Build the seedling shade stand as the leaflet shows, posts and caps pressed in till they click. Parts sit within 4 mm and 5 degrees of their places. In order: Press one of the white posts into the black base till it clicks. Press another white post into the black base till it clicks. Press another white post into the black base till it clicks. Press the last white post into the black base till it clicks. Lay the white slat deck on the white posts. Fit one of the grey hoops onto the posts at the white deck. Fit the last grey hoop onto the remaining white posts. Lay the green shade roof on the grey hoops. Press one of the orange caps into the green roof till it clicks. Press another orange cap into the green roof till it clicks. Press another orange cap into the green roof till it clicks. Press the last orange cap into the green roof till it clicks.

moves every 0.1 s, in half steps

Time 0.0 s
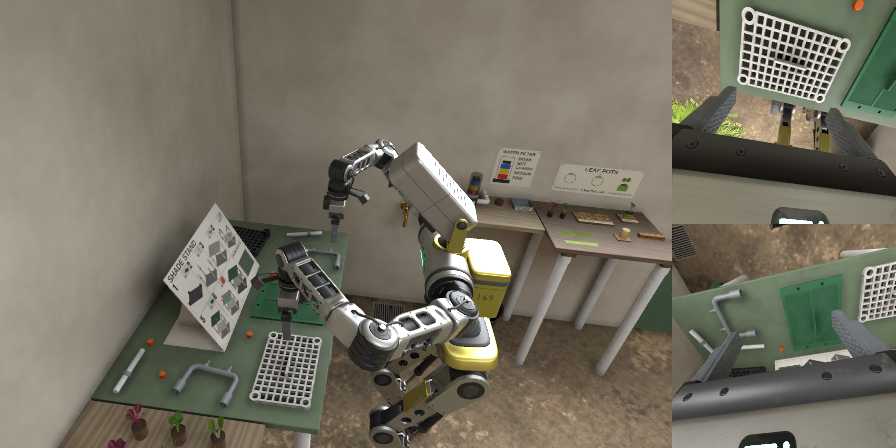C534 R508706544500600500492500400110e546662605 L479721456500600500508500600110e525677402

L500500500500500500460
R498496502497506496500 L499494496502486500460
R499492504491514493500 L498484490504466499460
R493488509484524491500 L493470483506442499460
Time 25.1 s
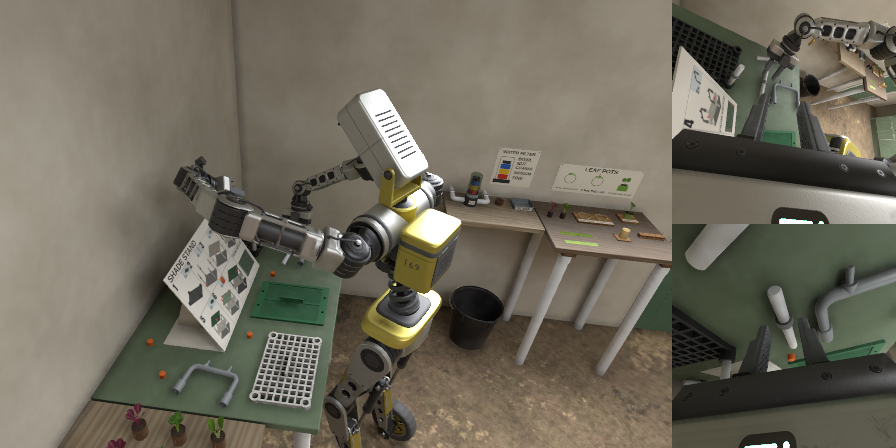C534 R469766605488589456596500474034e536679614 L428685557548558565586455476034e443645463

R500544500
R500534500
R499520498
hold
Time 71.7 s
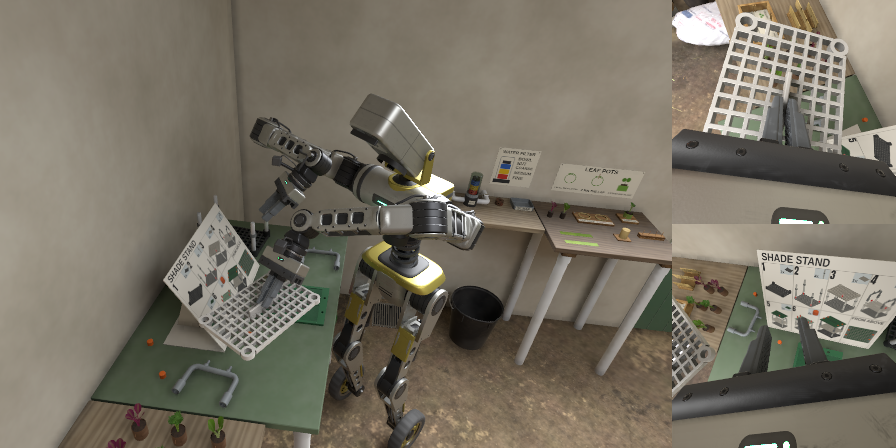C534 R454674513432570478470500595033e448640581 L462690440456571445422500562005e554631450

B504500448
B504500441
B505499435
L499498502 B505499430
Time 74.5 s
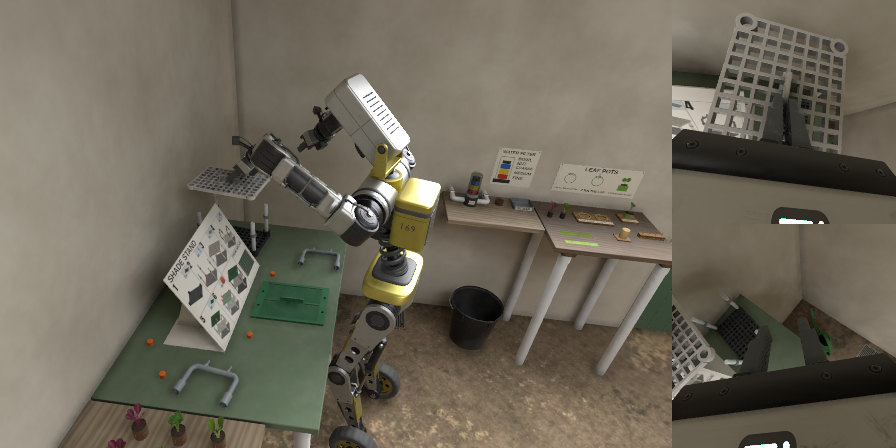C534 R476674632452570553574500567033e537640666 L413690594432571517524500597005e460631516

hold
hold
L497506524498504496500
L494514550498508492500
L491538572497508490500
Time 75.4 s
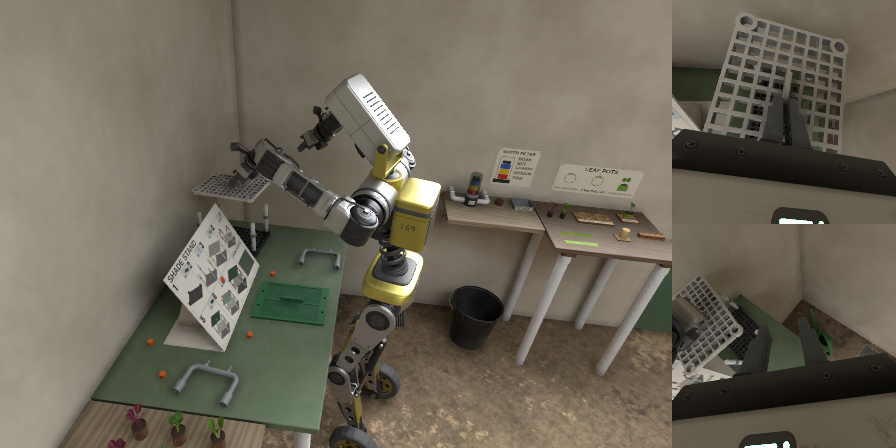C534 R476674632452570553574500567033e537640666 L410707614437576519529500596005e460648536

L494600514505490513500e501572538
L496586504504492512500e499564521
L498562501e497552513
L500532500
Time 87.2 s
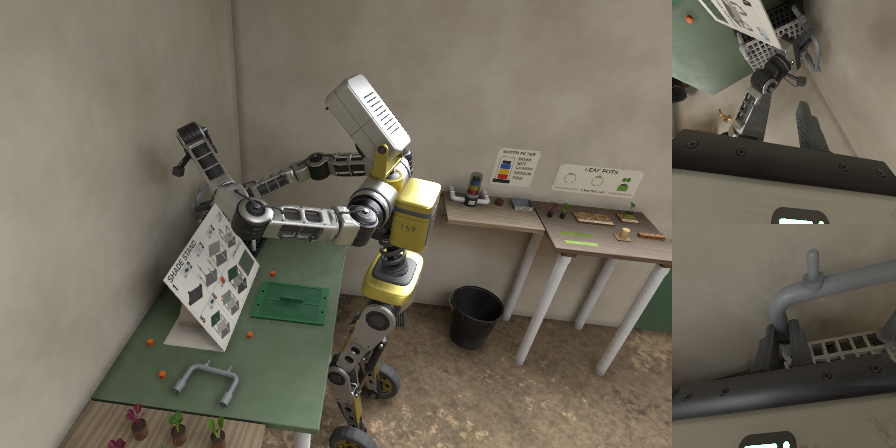C534 R377730606411542520522500598014e490683617 L407663555498577563430454554032e453652473

R501504502500500500522
L500500500
hold
R500500500
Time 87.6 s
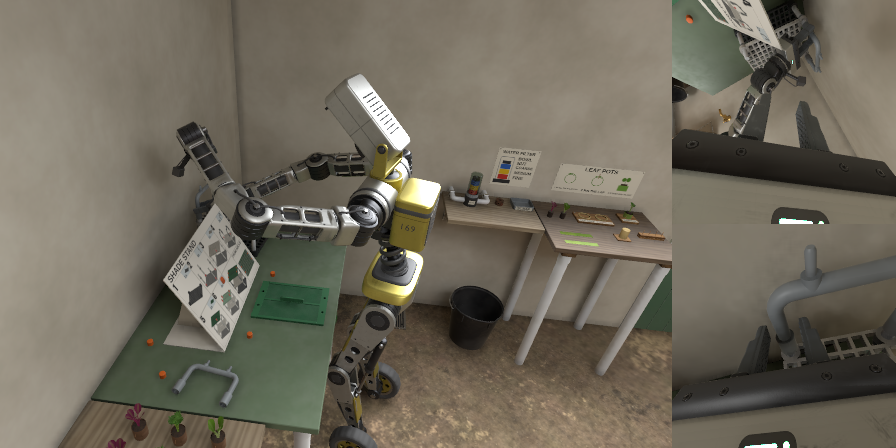C534 R377730606411542520522500598036e490684617 L407663555498577563430454554032e453652473

R504498498 L500498500502500499504
R517492494 L499492498509498495500
R533484494500498500500 L501484497518496491500
R547476501496494500500 L505474493529494486500
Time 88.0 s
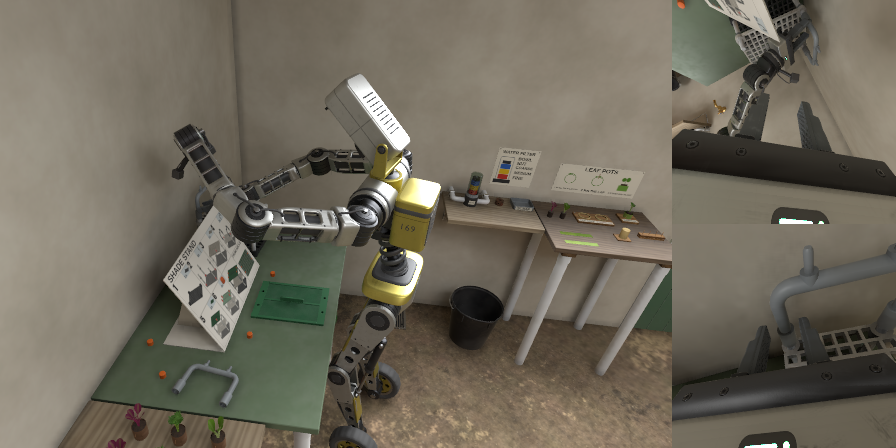C534 R382728605411542518521500598036e491681623 L407660554500571570426453548036e453653472

R557470511493490499500e529458588 L508468489535490480500e512516462
R557470525489486501500e539460595 L507464483536486477500e516518456
R555472537485484501500 L509462478535482476500
R552478545480482501500 L511462472536478473500
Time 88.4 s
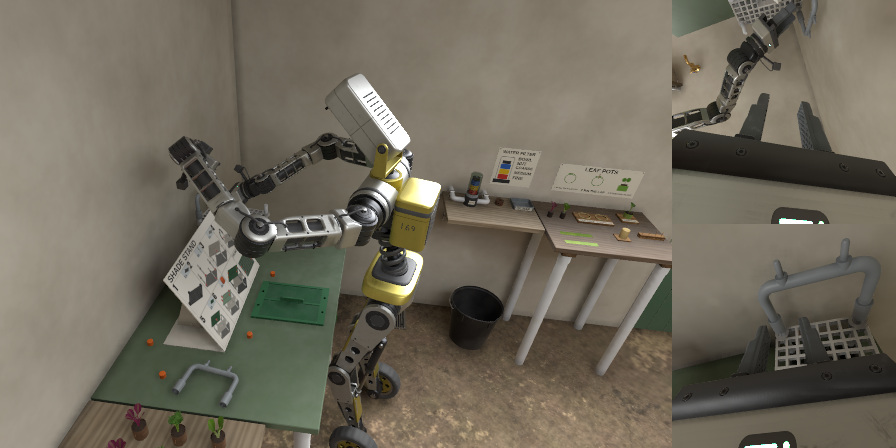C534 R394722611410542505511510599036e499674642 L409652550501550586414456527036e457657463

R549480549480482501500 L512462467535474471500
R549482552481482503500 L515464459530470471500
R545482553481482503500 L516468452527466469500
R545486553481482503500 L518470446525462469500
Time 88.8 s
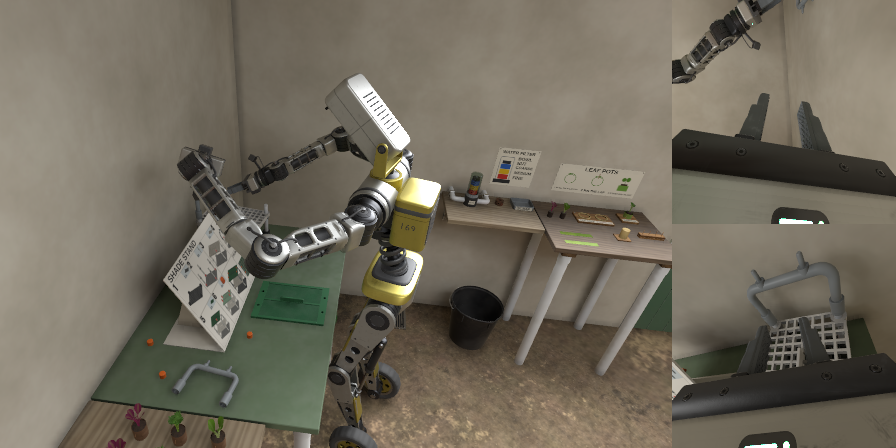C534 R404718622409540488497524597036e513672658 L412645541488531594403474497036e465662450

R545486553481482503500 L516476443520458470500
R547486553482480505500 L516482438517458471500
R549486552482480505500 L515488436513458473500
R550486551482480505500 L512494436510458475500
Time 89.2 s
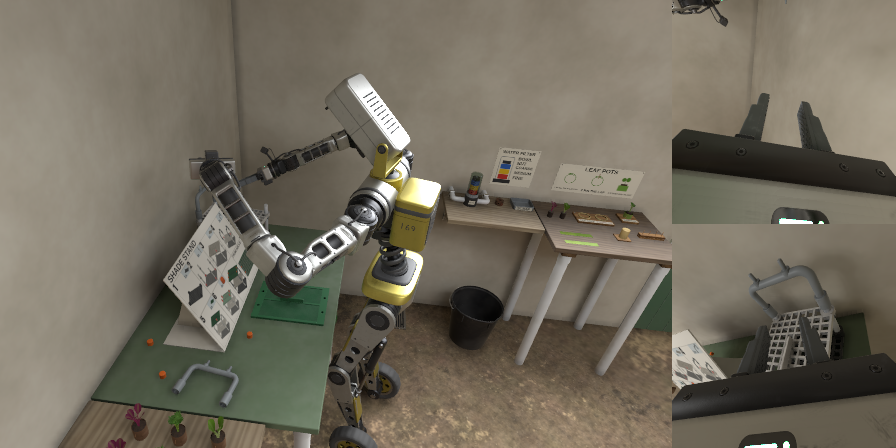C534 R414715633411535470483536592036e527672668 L415642528464525590407496464036e479664437

R550486551483480506500 L510500436508456476500
R552488550485480505500 L510506435507456479500
R554488549488480506500 L507510434505458479500
R556486548488480506500 L504518433503458480500
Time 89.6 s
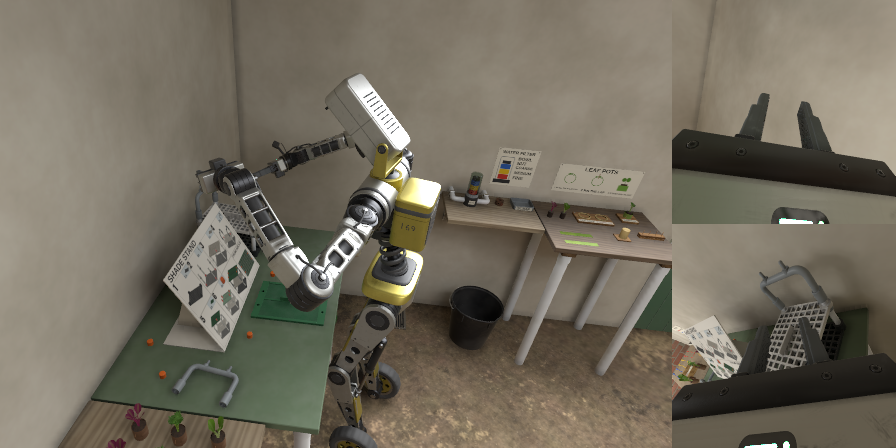C534 R426712644415526454468544584036e539672673 L417643513442528576423512437036e492667430

R557488545490480507500 L502526432504458482500
R557490545492480506500 L500532433504458482500
R558490544494482505500 L497536432504458482500e542516490
R558490544496484506500e532494506 L494544431507456483500e542518490
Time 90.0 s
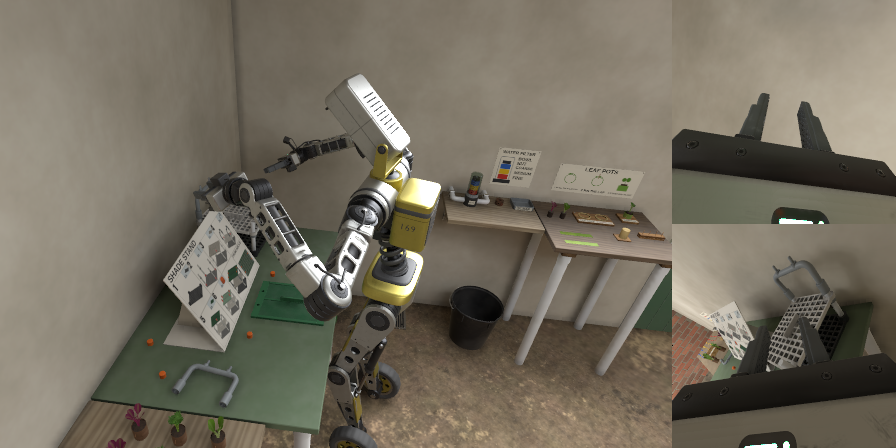C534 R438710654422520441455547576036e547673675 L417650499424534556449522417036e502670427

R557488543498484505500 L493550432507456483500e538514492
R547488535497488504500 L491558433507456483500e540510491
R533494526497492504500 L487566435509456482500
R516498514 L485572434510456484500
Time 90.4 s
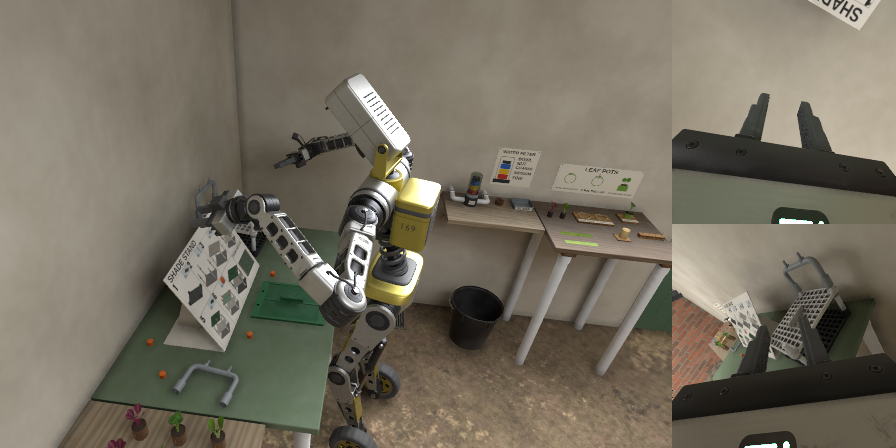C534 R448708661426517435448547571036e552672676 L415663484415542532481532407036e510672425

L483578435511456481500
L482586437512456480500
L481590440512456480500
L482594442512456478500e492500502
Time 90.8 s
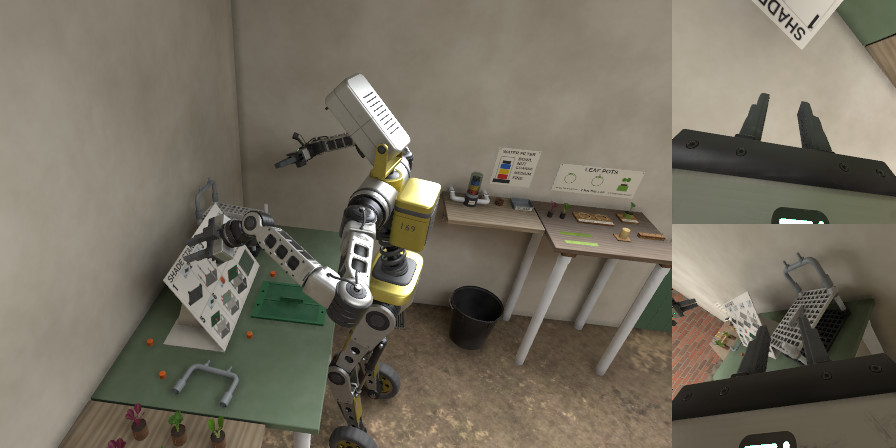C534 R448708661426516435448547571036e552672676 L411682471415552508517541410036e513671424

L481598445513458478500
L481602449512458476500
L483606453512460474500
R500500500 L486604458512462474500
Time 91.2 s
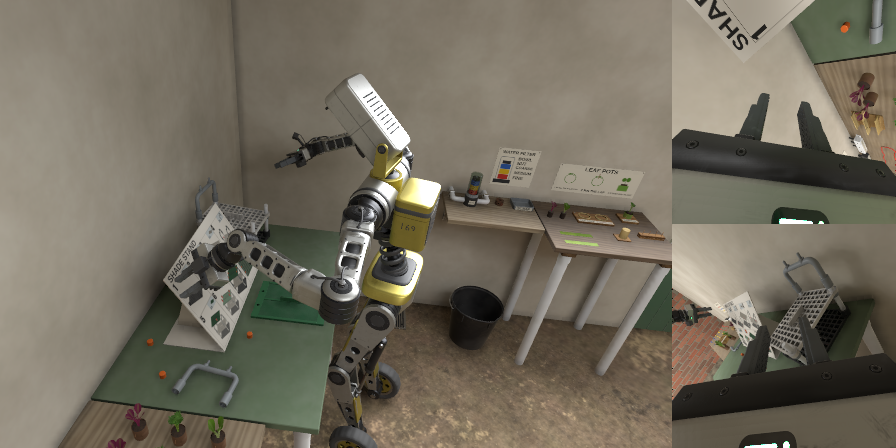C534 R448708661426516435448547571036e552672676 L407704460426567489550542424036e508670425

L489604461511462472500
L491604464508464471500
L492604466508466471500
L494602470508468471500
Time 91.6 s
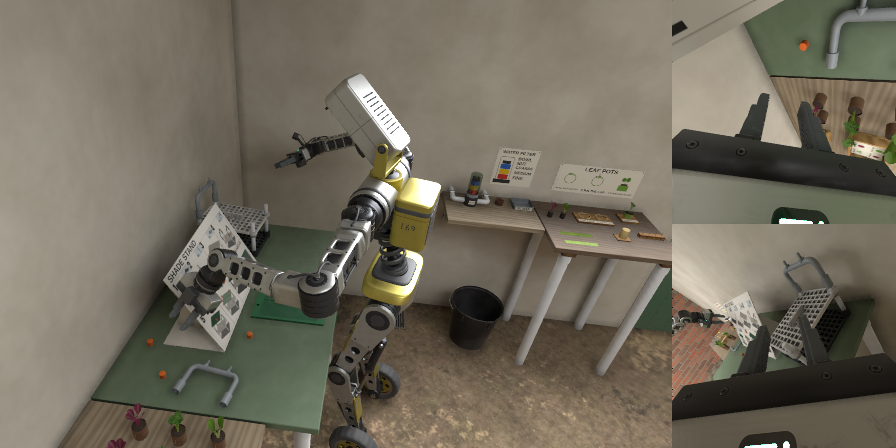C534 R448708661426517435448547571036e552672676 L405726452447581477575533443036e497669428

L495602473508470471500
L498600479505472470500
L501600479504472469500
L504598482504474469500
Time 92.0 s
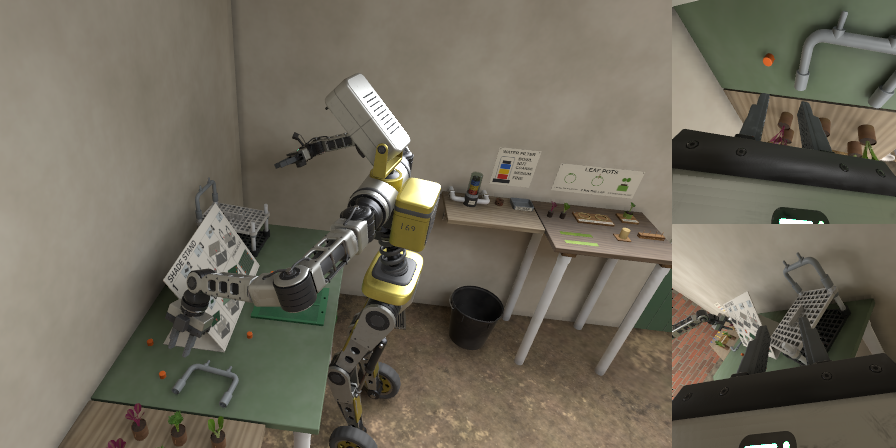C534 R448708661426517435448547571036e552672676 L405748448472592472591516463036e483672434

L505594484503476470500e431518546
L505576488501480475500e444518544
L501550493500486482500
L505528497
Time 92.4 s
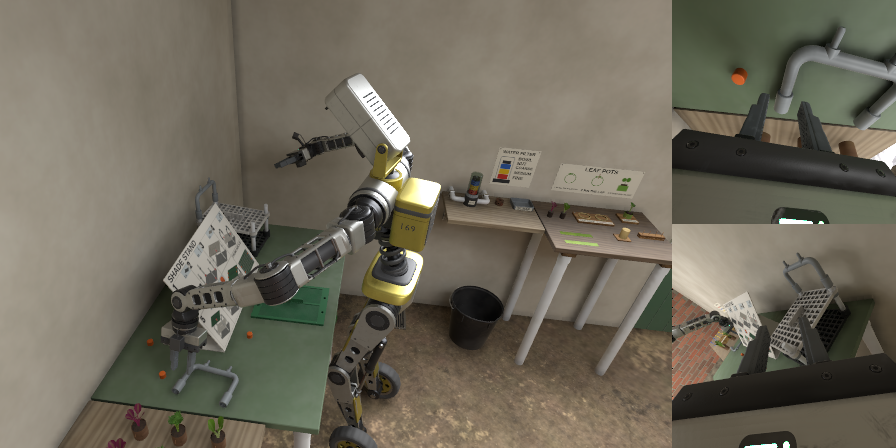C534 R448708661426517435448547571036e552672676 L405763445492595470597500475036e472676443

L502508499501498497500
hold
hold
L500520500
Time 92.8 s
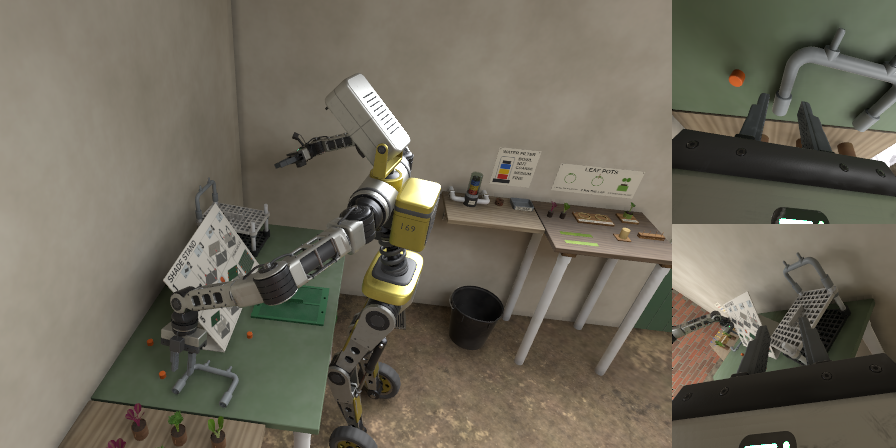C534 R448708661426516435448547571036e552672676 L406763445492595471597500475036e471677444

L500540500
L500544500
L500534500
L501520502
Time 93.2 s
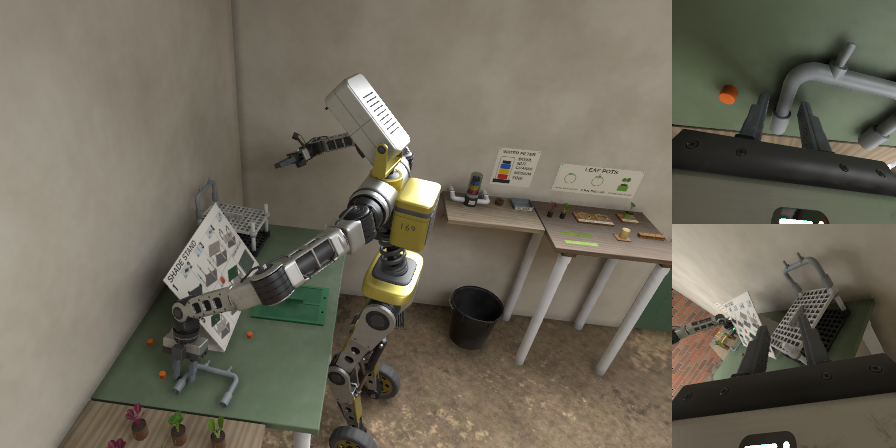C534 R448708661426517435448547571036e552672676 L406772445492595471597500475036e469680446

L500506500
hold
L500498500500500500464
hold
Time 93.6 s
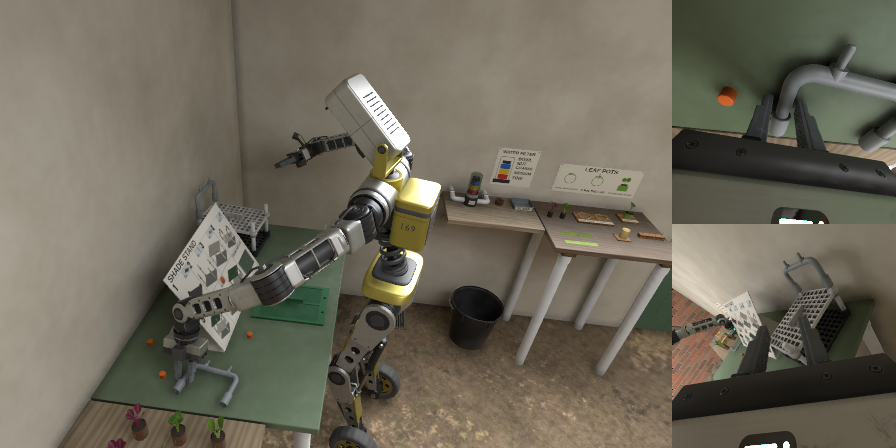C534 R448708661426516435448547571036e552672676 L406772445492595471597500475015e469680447

L500500500
hold
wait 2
L501482502504502503500
L502464508509502504500
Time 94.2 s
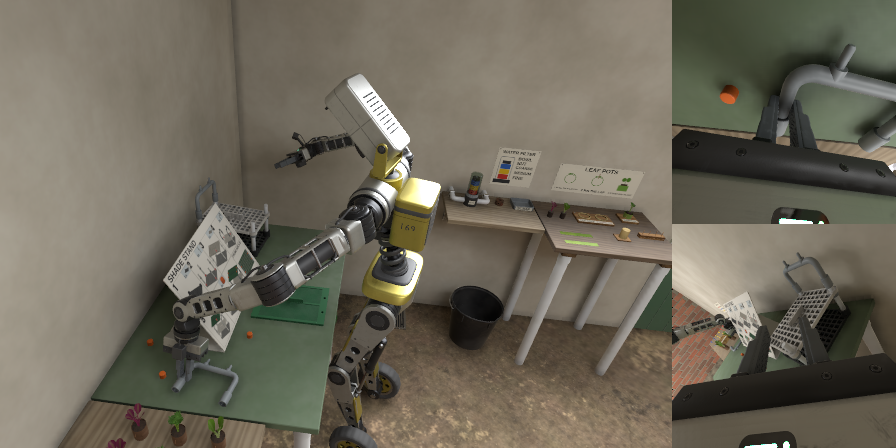C534 R447708661426517435448547571036e552672676 L406770446491596472597502474014e469680446

L503456514520506508500
L503458523529510512500
L507458528533512512500
L512456532535512511500
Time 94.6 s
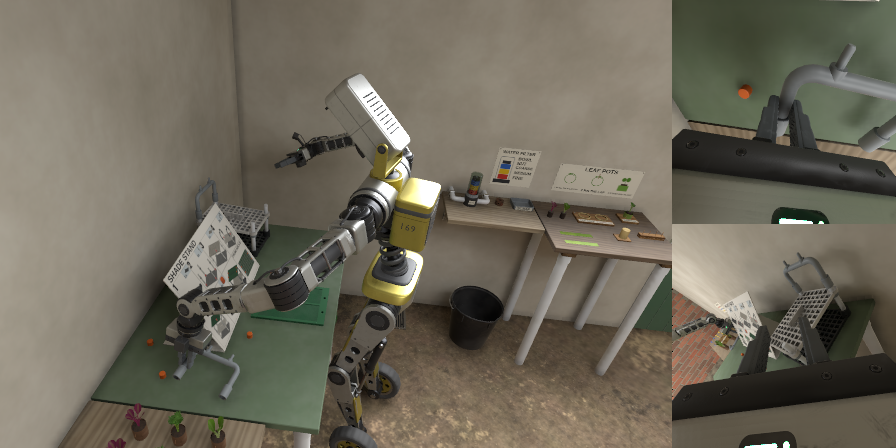C534 R448708661426516435448547571036e552672676 L407760451482598493594515469014e478675438

L517452534535514511500
L520448535535514511500
L525446537536516509500
L530444541535516507500
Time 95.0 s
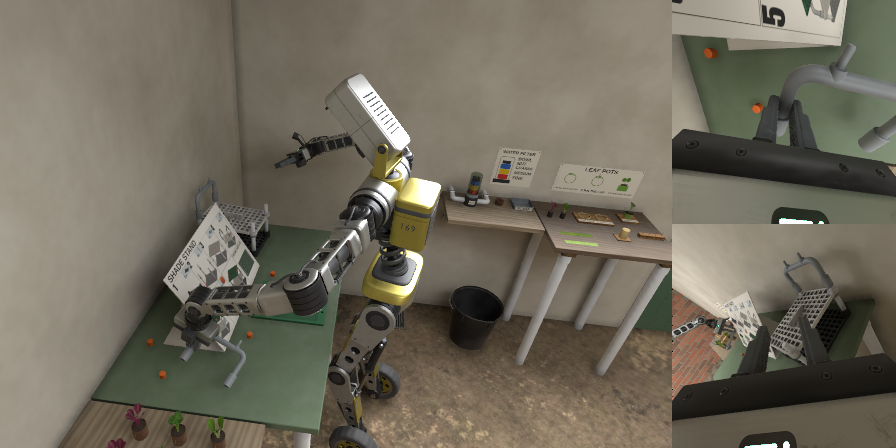C534 R448708661426516435448547571036e552672676 L412749459475594521588531465014e489671431

L533442544534518505500
L537438546535518503500
L540436549536518500500
L544434552536518500500e538498486
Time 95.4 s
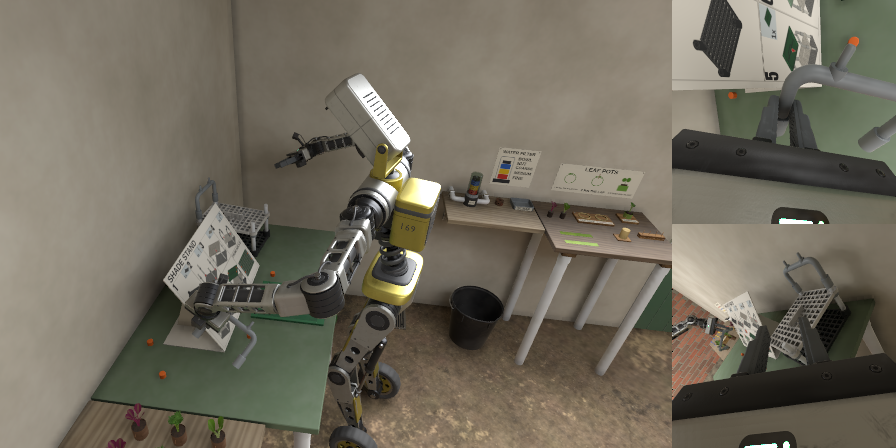C534 R448708661426516435448547571036e552672676 L420736469477585547583542464014e499668427

L548434559535516498500e535502489
L549432565535516494500e528502493
L549432571536514491500e520504495
L549434579535510489500
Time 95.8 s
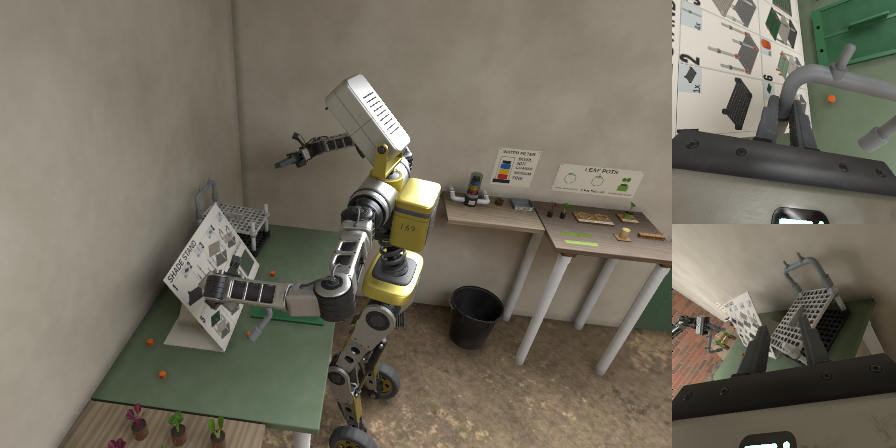C534 R448708661426516435448547571036e552672676 L430721483487571570581548467014e506669426

L546438587534506487500
L541442594534502483500
L534450599533496481500
L528458605531492482500
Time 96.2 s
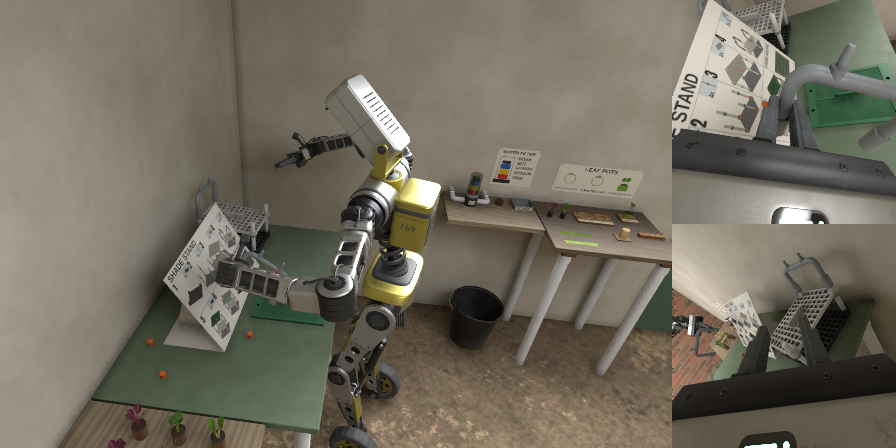C534 R448708661426517435448547571036e552672676 L439709504493553585587545479014e507669425

L521466608529486483500
L515474609529480481500
L508482608526474480500
L501488609526470480500
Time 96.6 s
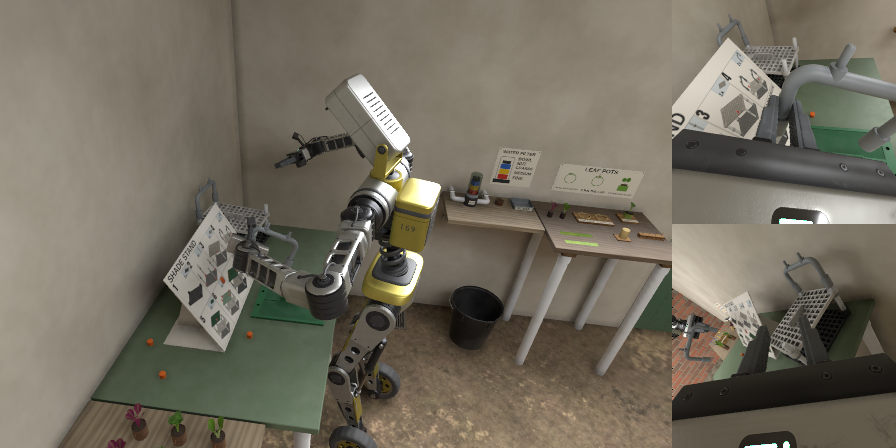C534 R448708661426517435448547571036e552672676 L442704527486536592594534501014e501669427

L495496610524468481500
L490500608522464482500
L486504597521464485500
L487508585518466487500
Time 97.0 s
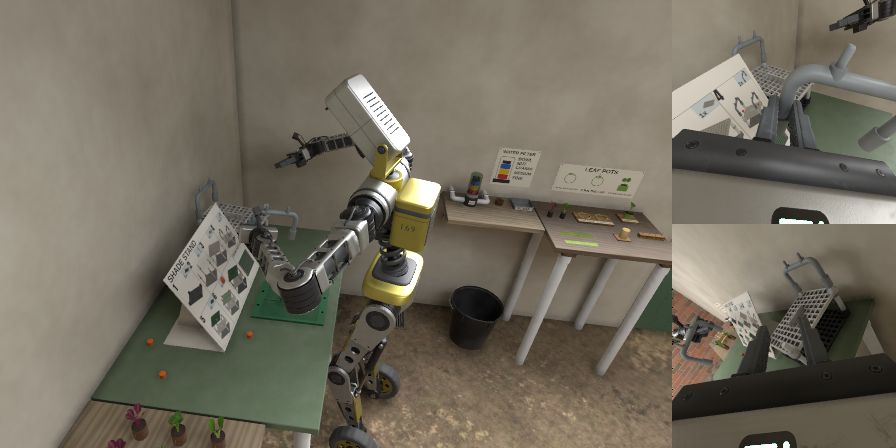C534 R448708661426517435448547571036e552672676 L440704549466523591594519530014e486672433

L484512580515466486500e415532558
L483514582513462487500
L482518583513460487500
L482518581514458488500
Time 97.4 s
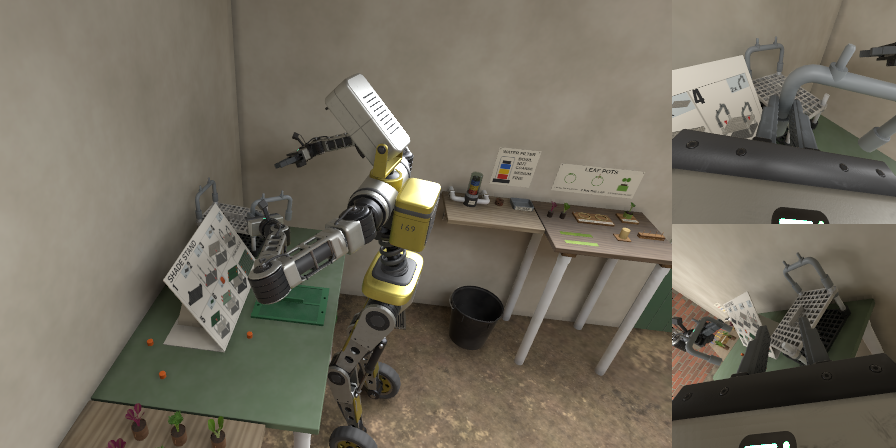C534 R448708661426517435448547571036e552672676 L436707567444519581583506556014e467680449

L482520574512458489500
L482522567508458489500
L485522564506460490500
L485524559505460493500e475548627
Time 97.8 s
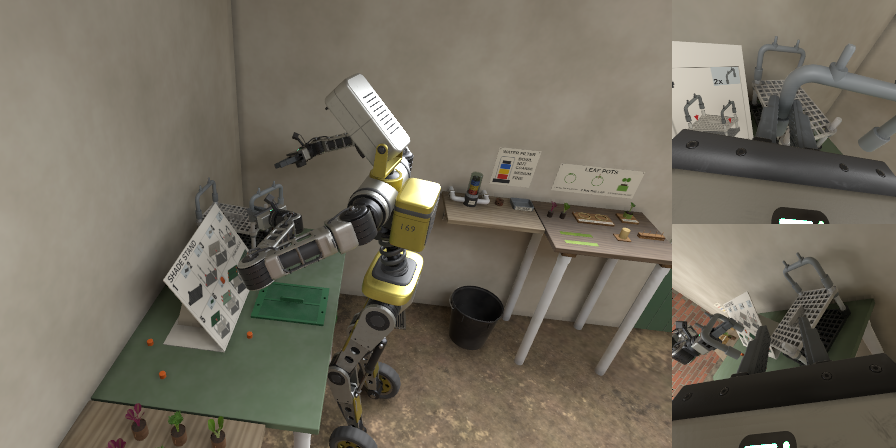C534 R448708661426517435448547571036e552672676 L433712581424520562563496578014e455694474

L487524554504460494500
L490524547499460494500
L491524540496462496500
L495524534493462499500
